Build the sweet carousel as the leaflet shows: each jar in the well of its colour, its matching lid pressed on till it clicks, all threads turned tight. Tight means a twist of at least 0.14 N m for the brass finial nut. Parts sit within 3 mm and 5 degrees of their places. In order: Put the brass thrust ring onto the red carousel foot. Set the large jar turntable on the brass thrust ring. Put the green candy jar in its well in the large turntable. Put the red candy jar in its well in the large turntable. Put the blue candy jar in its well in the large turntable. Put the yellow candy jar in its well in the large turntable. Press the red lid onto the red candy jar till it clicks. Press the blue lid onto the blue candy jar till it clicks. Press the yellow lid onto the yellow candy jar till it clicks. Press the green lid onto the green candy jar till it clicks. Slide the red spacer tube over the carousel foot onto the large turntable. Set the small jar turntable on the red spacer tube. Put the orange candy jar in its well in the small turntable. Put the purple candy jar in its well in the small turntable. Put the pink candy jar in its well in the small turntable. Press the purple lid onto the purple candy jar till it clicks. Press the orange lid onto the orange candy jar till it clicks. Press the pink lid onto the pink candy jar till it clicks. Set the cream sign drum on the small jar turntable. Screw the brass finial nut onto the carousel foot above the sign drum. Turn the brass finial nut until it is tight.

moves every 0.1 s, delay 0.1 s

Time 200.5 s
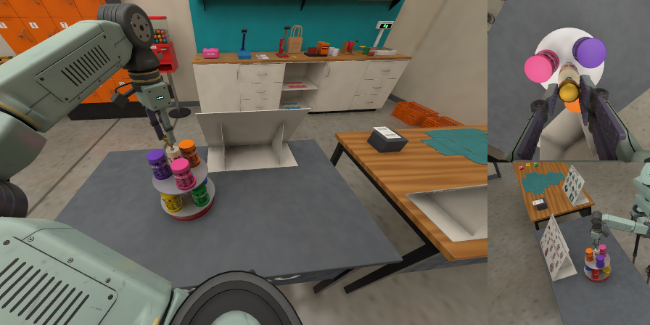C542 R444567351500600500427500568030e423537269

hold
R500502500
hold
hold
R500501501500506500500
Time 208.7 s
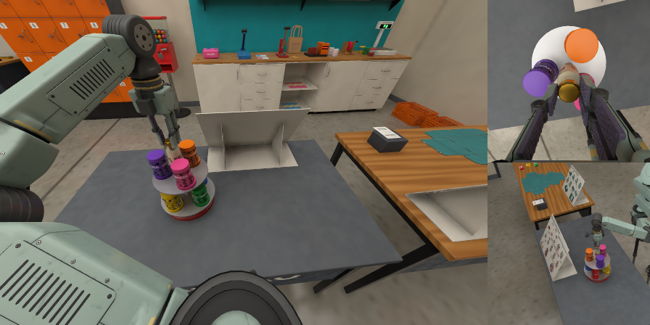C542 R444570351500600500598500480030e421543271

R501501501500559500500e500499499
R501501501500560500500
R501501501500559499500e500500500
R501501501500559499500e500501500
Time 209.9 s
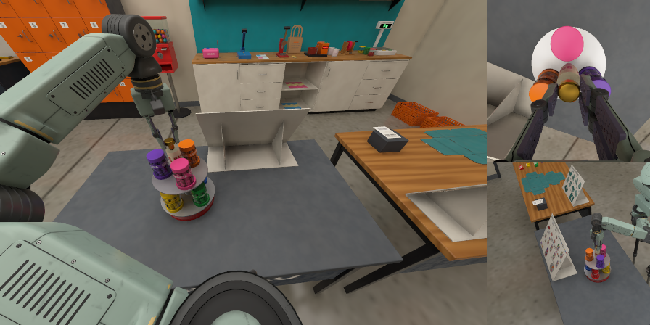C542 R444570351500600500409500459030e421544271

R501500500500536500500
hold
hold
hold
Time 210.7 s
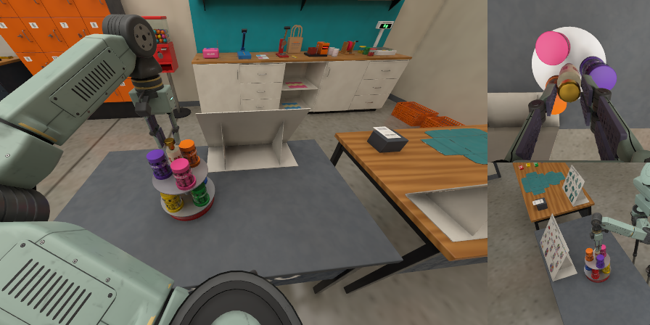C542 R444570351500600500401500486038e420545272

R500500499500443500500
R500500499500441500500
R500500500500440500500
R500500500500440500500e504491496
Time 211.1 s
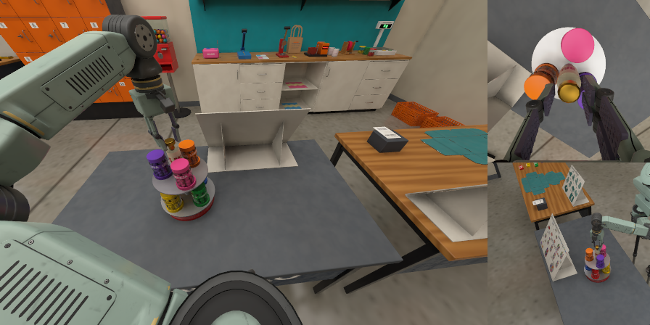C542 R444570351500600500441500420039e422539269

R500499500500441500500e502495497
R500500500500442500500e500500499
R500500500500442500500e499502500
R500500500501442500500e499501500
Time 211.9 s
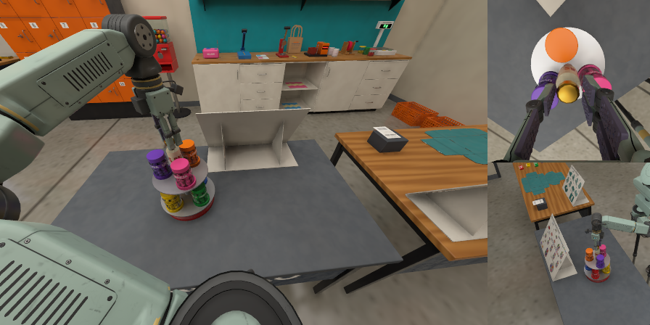C542 R444570351500600500586500449039e424536267

R500500500500441500500e499500500
R500500500500440500500e500499500
R500500500500440500500e499503501
R500500500500441500500e501498500
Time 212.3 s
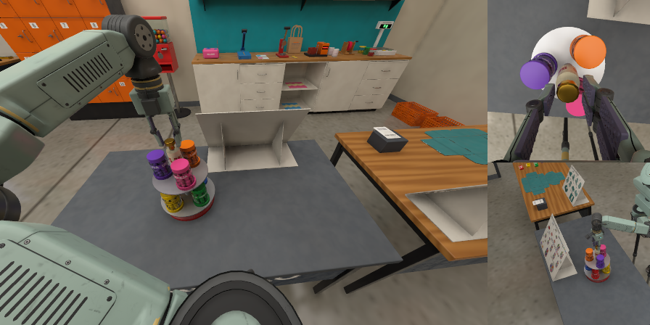C542 R444570351500600500596500530039e423536267

R500500500500441500500e500500499
R500500500500441500500e500501501
R500500500500441500500e500501501
R500500500500441500500e500500501
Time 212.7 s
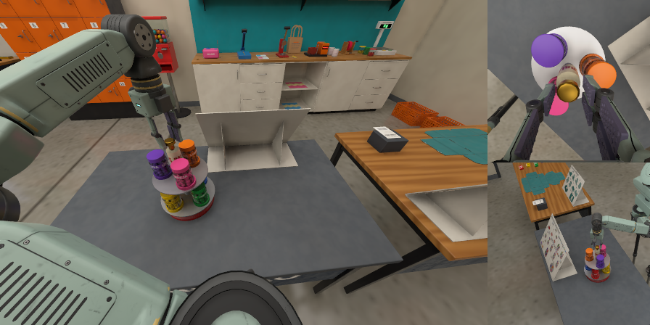C542 R444570351500600500542500591039e423536267

R500500500500441500500e501498500
R500500500500446500500e499503502
R500500500500464500500e498505503
hold
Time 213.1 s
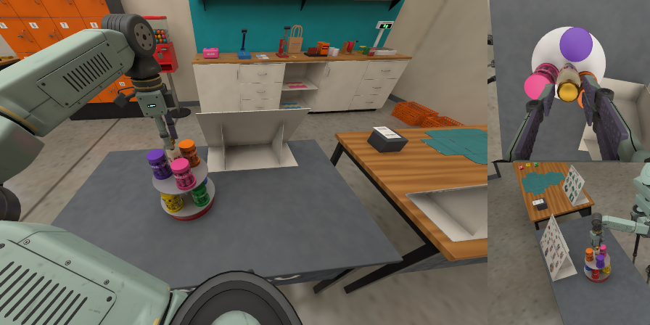C542 R444570351500600500466500594039e423536267

R500500500499497500500
hold
R500500500500500500500
R500500500500502500461
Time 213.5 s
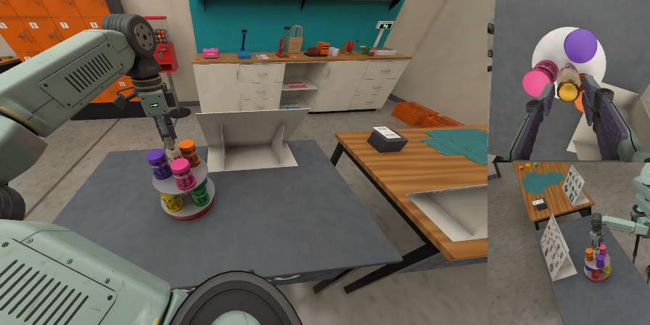C542 R444570351500600500460500592039e423537268

R500501500500506500500
R500501500500514500500
R500501500500531500500
R500501501500548500500
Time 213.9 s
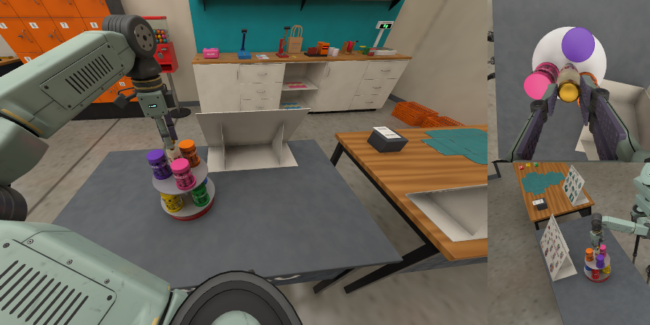C542 R444570351500600500473500596031e423538268

R500501501500557500500
R500501501500559499500e497509504
R500501501500560499500
R500501501501560500500e500499499
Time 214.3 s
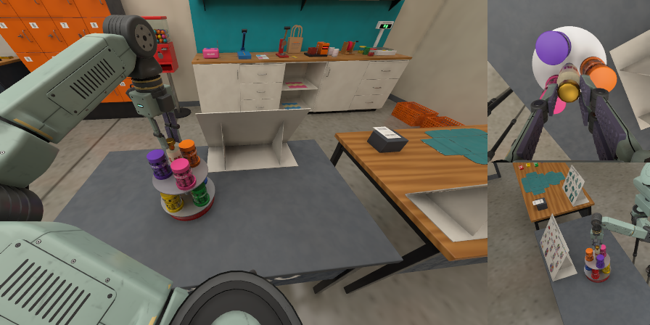C542 R444570351500600499549501587030e421543271

R500501501501560500500
R500501501501560500500e500499499
R500501501500559499500e500501501
R500501501500559499500e500499499
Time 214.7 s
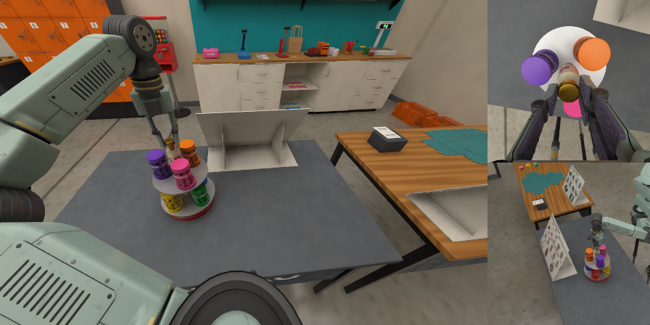C542 R444570351500600500598500521030e421544271

R501501501500560500500e500500501
R501501501500560500500e500498499
R501501501500559499500e500500500
R501501501500560499500e499503502
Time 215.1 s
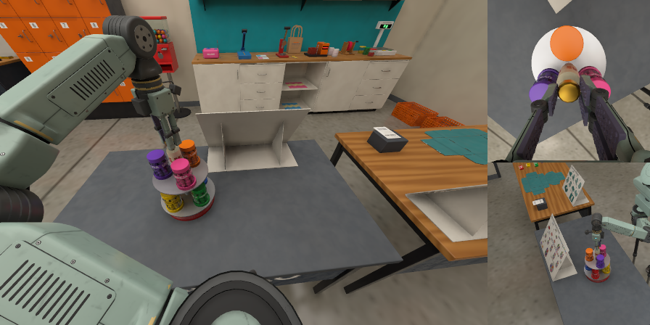C542 R444570351500600500581500441030e421544271

R501500501500559499500e500501501
R501500501500560499500e500501501
R501500501500559500500e501499500
R501500500500560500500e500501501
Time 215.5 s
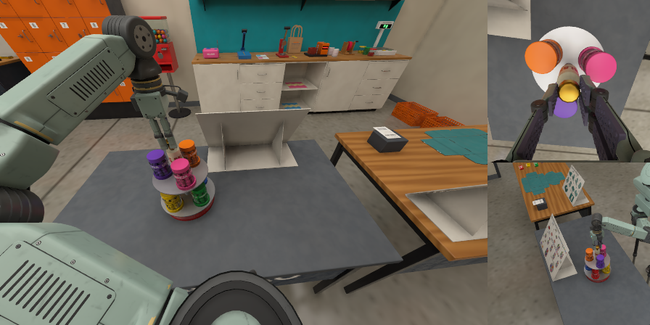C542 R444570351500600500511500401030e421544271

R501500500500559500500e500499499
R501500500499559500500e500499501
R501500500499559500500e501497499
R501500500500558500500
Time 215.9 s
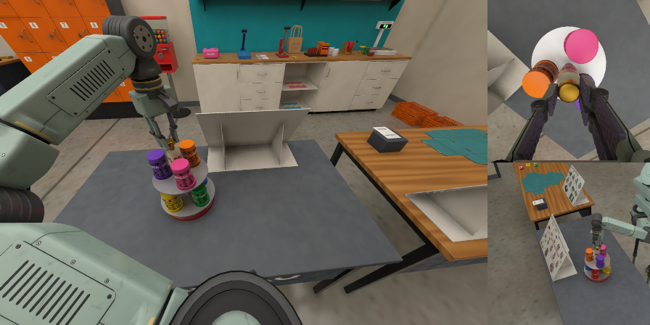C542 R444571351500600500433500425030e421544271

R501500500500559500500e500502503
R501500500499554500500e501499501
R501500500500536500500
R500500500500515500500
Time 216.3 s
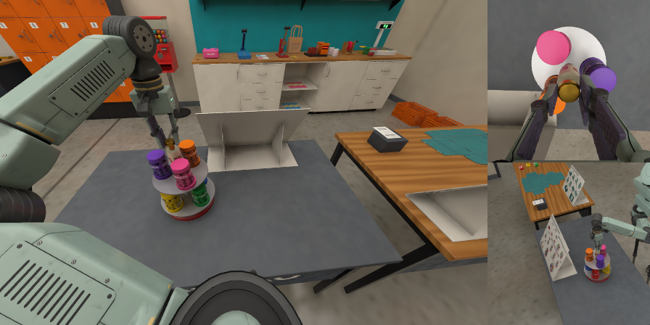C542 R444570351500600500400500494030e420544271

hold
hold
R500500500500494500510
R500499500500486500509
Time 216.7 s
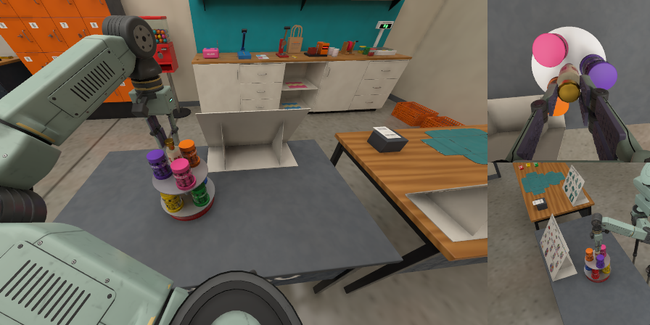C542 R444570351500600500400500499030e420545271

R501499500500468500500
R500499500500452500500
R500500500500442500500e507480490
R499500500500440500500
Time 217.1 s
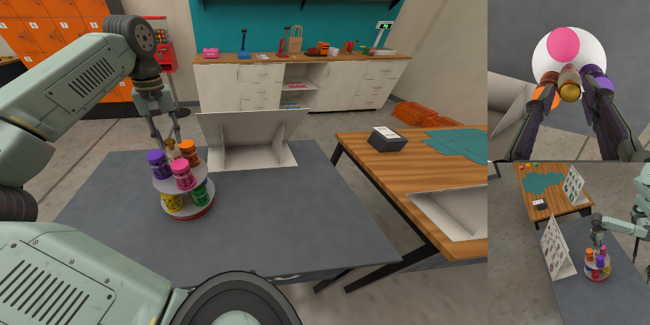C542 R444570351500600500413500451039e421541270

R500500500500441500500e504490495
R500500500500441500500
R500500500500442500500e499501500
R500500499500441500500e499501500
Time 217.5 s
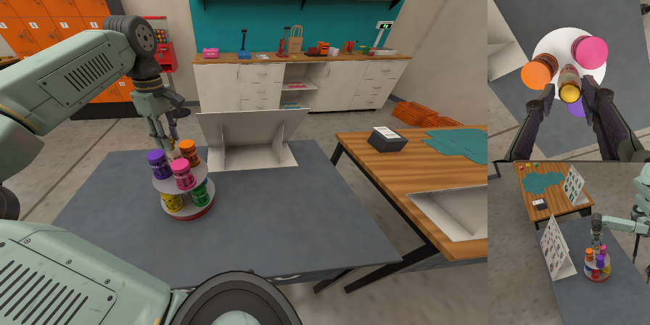C542 R444570351500600500479500402039e424535267

R500500500500441500500e498504501
R500500500500440500500e501499499
R500500500500442500500e500500500
R500500500500441500500e499502500
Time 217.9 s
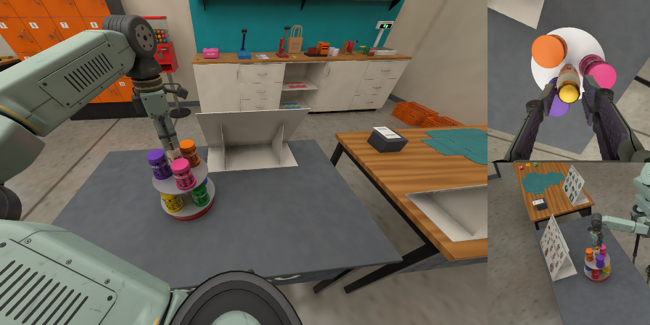C542 R445570351500600500558500418039e423536268

R500500500500441500500e499500500
R500500500500440500500e500500500
R500500500500441501500e501498499
R500500500500440501500e499503501
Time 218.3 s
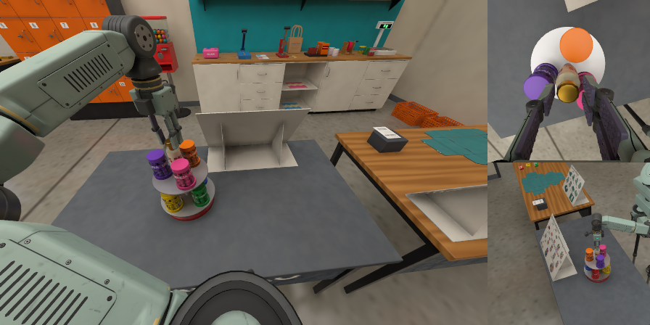C542 R444570351500600500599500488039e423536268

R500500500500441500500
R500500500500442500500e500501500
R499500500500441500500e500500500
R500500500500440500500e498504501
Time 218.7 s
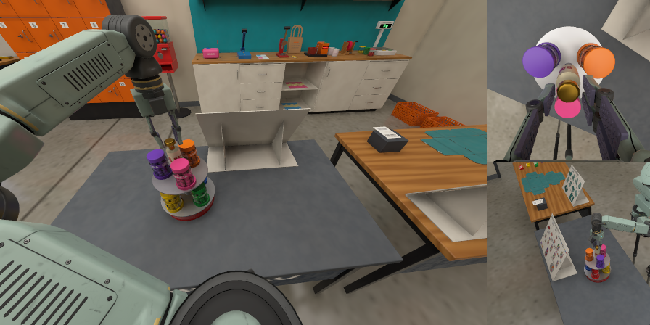C542 R444570351500600500576500565039e424535267

R500500500500440500500e500498499
R500500500500441500500e500500500
R500500500500441500500e499502501
R500500500500446500500e499502501
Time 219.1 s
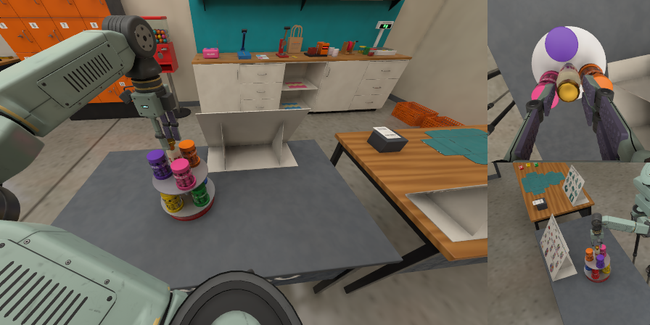C542 R444570351500600500502500600039e423536267

R500500500500464500500
R500500500500486500500
hold
hold
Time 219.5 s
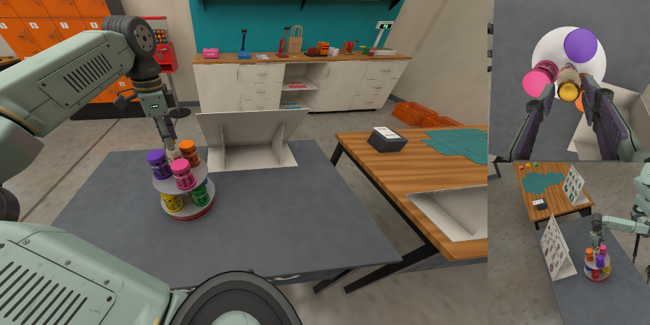C542 R444570351500600500460500592039e423536267

R500501500500506500461
R500501500500514500500
R500501500500531500500
R500501500500548500500
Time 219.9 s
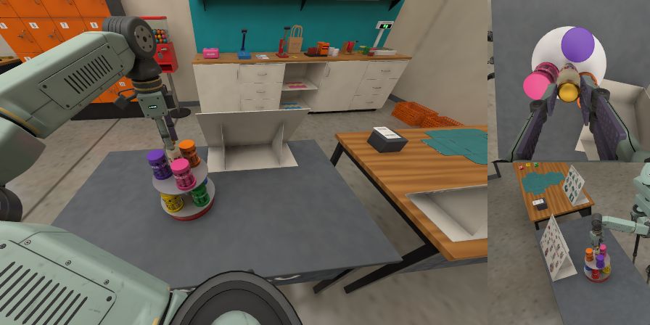C542 R444571351500600500473500596031e423537268

R500501501500558500500
R500501501500559500500
R500501501500559500500e498508504
R500501501500558500500e499503501
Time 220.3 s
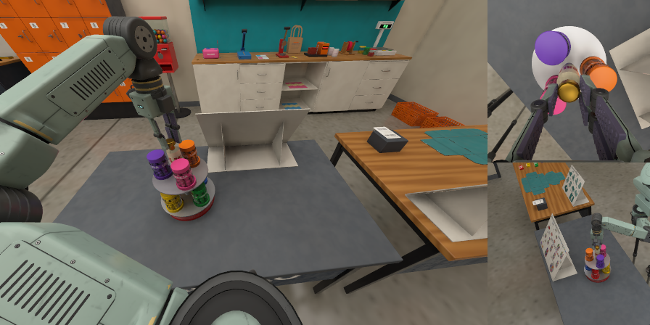C542 R444571351500600500550500587030e421543271

R500501501500559500500e501498499
R500501501500560500500
R500501501500559500500e500500500
R500501501500560500500
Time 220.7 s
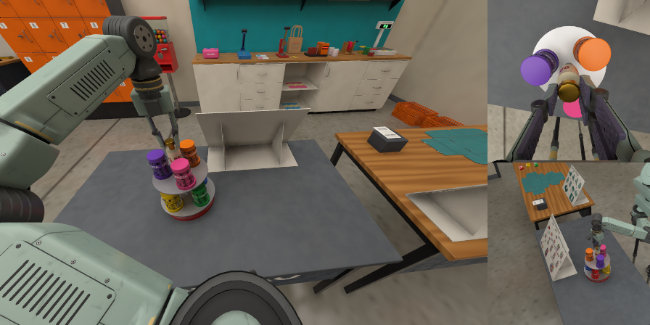C542 R444570351500600500598500522030e421544271

R501501501500560500500e501496498
R501501501500559499500
R501501501500559499500e501496498
R501501501500558500500
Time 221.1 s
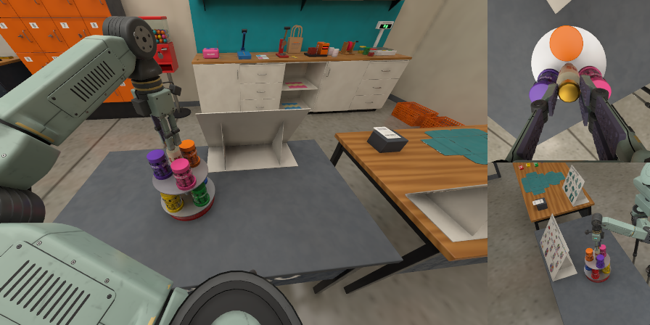C542 R444571351500600500581500442030e420544271

R501501501500559500500e501498500
R501501501500559499500e500500501
R501501501500560499500e501497499
R501501501500559500500e500500501
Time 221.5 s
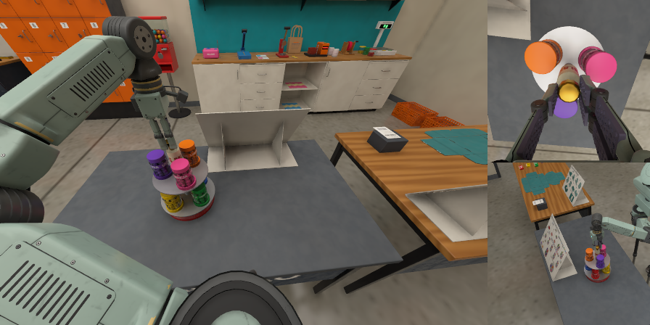C542 R444571351500600500511500401030e420544271

R501501500500559500500e501498500
R501501500500560500500e500500501
R501501500500560500500e501498500
R501501500500560500500e500500501
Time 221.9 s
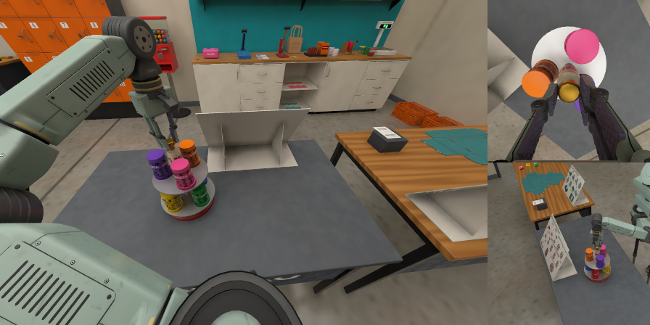C542 R444571351500600500434500425030e420544271

R501501500500560500500
R501501500500555500500
R501501500500537500500
hold
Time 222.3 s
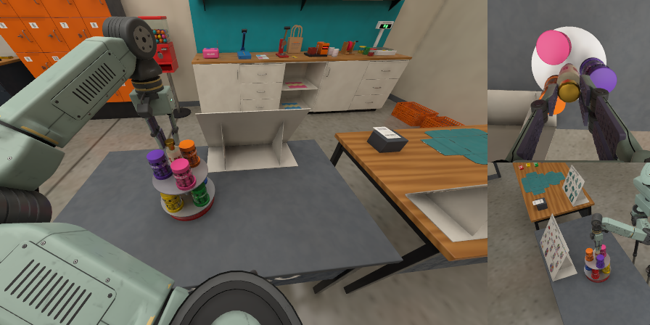C542 R444571351500600500400500494030e420547272

hold
hold
R500500500500494500510
R500499500500486500509
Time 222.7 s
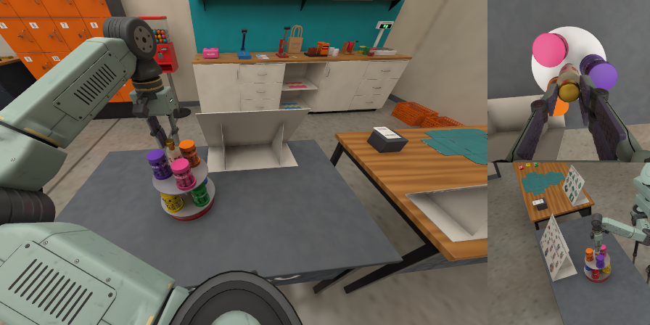C542 R444571351500600500400500499030e420548273

R500499500500469500500
R500499499500453500500e505483492
R500500500500444500500
R500500500500442500500
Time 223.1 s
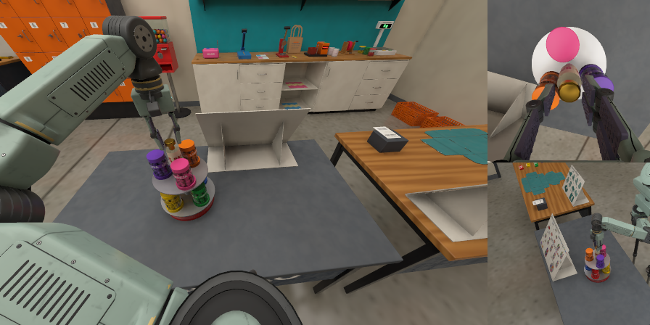C542 R444570351500600500412500452039e421544271

R500500500500441500500
R500500500500442500500
R500500500500441500500e503491496
R500499500500442500500e501495498
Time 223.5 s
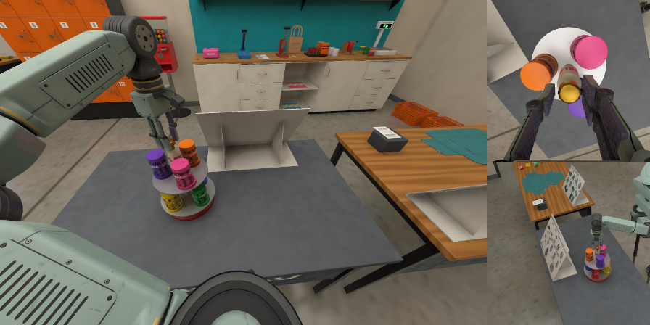C542 R444570351500600500476500403039e423537268

R500500500500442500500e500500499
R500500500500442500500e499503500
R500500500500442500500e499502500
R500500500500443500500e499500500
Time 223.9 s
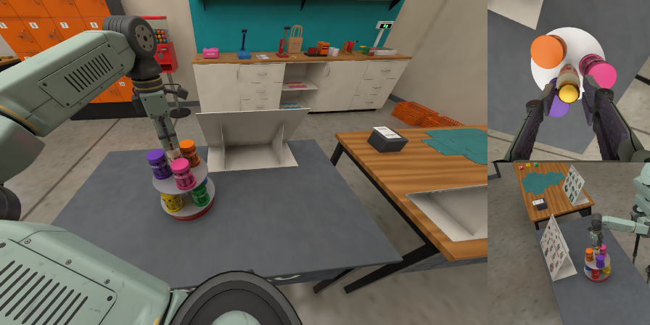C542 R444570351500600500555500417039e423536268

R500500500500442500500e500498499
R500500500500442500500e499503501
R500500500500441500500e501499499
R500500500500441500500e500501500
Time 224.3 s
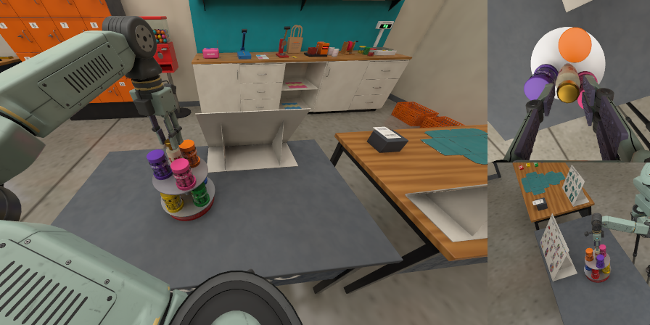C542 R444570351500600500599500483039e423536268

R499500500500442501500e501496498
R500500500500442500500e499501501
R500500500500442500500e500500500
R500500500500442500500e499502501
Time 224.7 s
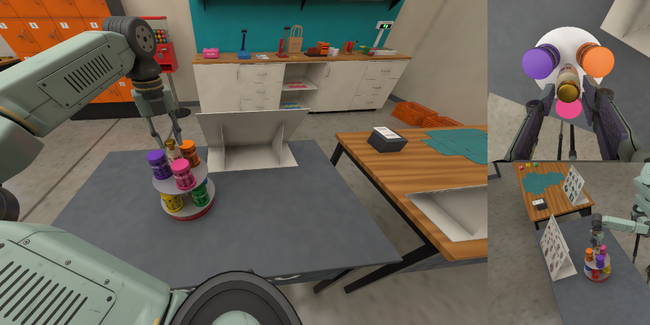C542 R444571351500600500579500561039e423536267

R500500500500441500500e501498500
R500500500500442500500e500500500
R500500500500443500500e499502501
R500500500500442500500e500501501
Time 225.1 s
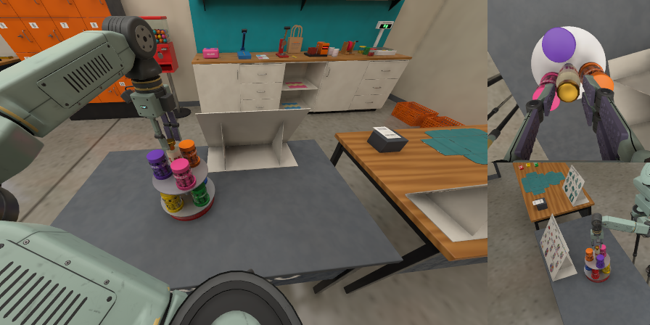C542 R444570351500600500509500600039e423536267

R500501500500441500500e500500500
R500500500500445500500e501499500
R500500500500464500500
hold
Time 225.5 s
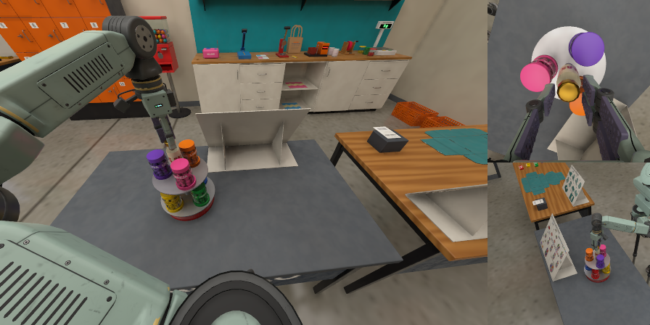C542 R444570351500600500436500577039e423536267

hold
hold
R500500500500506500461
R500501500500514500500
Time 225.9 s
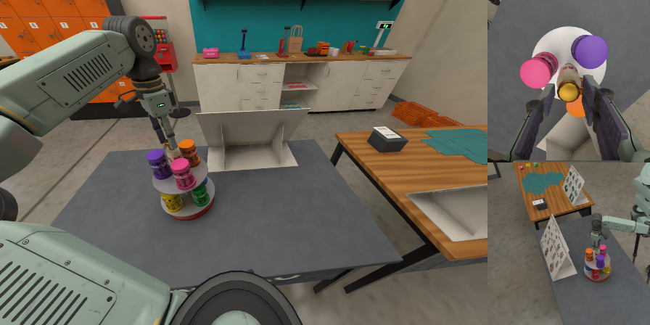C542 R444570351500600500433500574039e424535267

R500501500500531500500
R500501500500547500500
R500501500500556500500
R500501500500558500500
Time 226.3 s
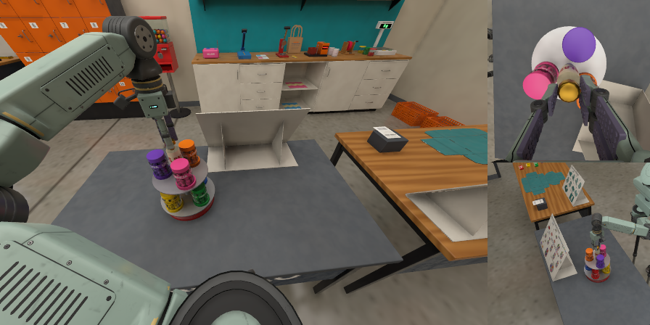C542 R444570351500600500476500597031e422539268

R500501501500559500500e497510506
R500501501500558500500
R500501501500559500500e500499500
R500501501500558500500
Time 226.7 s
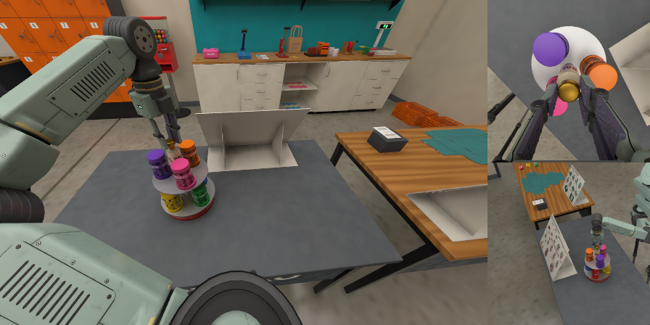C542 R444571351500600500555500583030e420544271

R500501501500558500500e501498500
R500501501500559500500e501499502
R500501501500557500500e501497499
R500501502500558500500e500500501
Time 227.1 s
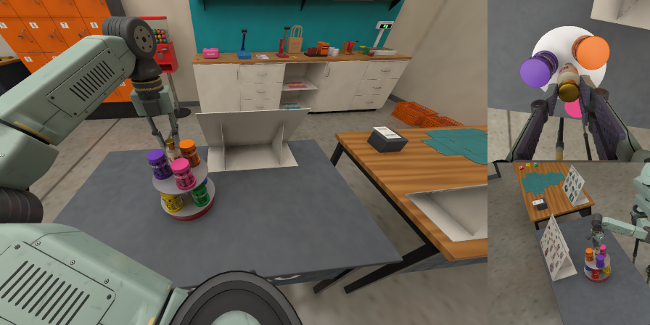C542 R444571351500600500599500517030e420544271

R501501501500559500500e501498500
R501501501500557500500e500500500
R501501501500557500500e499503502
R501501501500558500500e500500501
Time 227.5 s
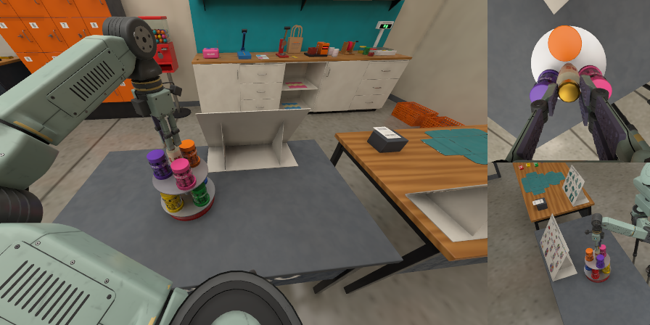C542 R444571351500600500579500439030e421544271

R501501501500559500500e500500500
R501501501500559500500e501498499
R502501501500559499500
R502501501500558499500e500499500
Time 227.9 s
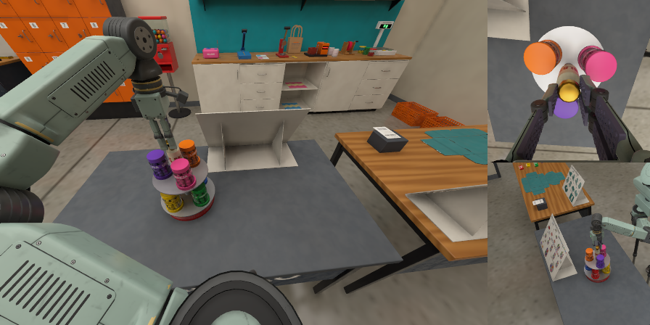C542 R444571351500600500508500400030e421544271

R502501500500558500500e500500500
R501501500500558500500e501496498
R501501500500559500500e500501501
R501501500500558499500e501497499
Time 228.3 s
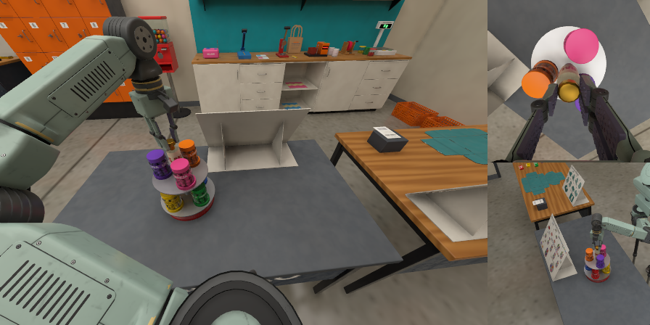C542 R444571351500600500433500425030e420544271

R501501500500560500500e499503501
R500500501500556500500
R500500500500537500500
hold
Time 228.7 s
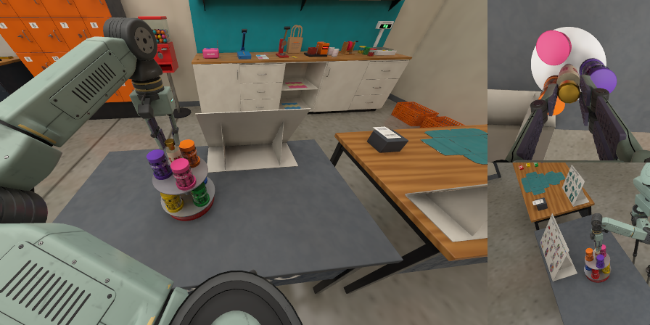C542 R444571351500600500400500493031e420545271

R501500500500504500500
hold
R500500500500502500514
hold
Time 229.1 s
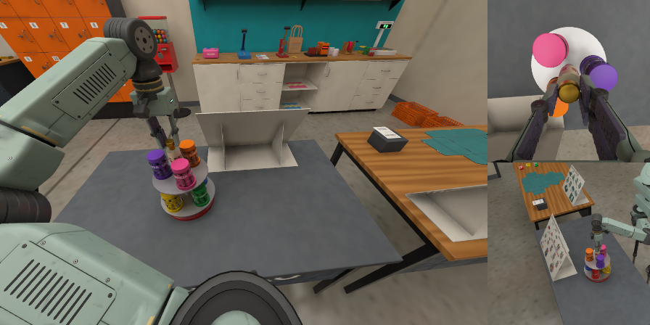C542 R444571351500600500400500498030e420546272

R500500500
hold
R500498500
R500487500
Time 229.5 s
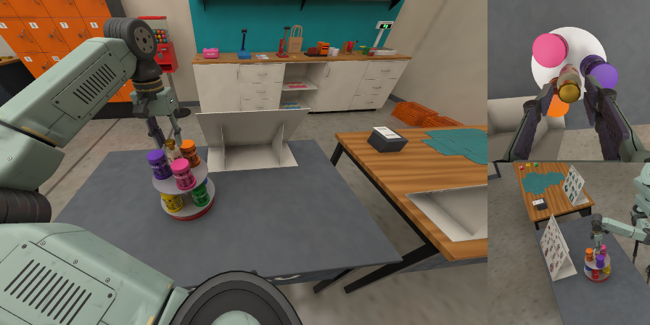C542 R444571351500600500400500500044e420547272

R501473500
R505462499e513475504
R512458498500500500540e518467501
R524464495500500500540e518469500
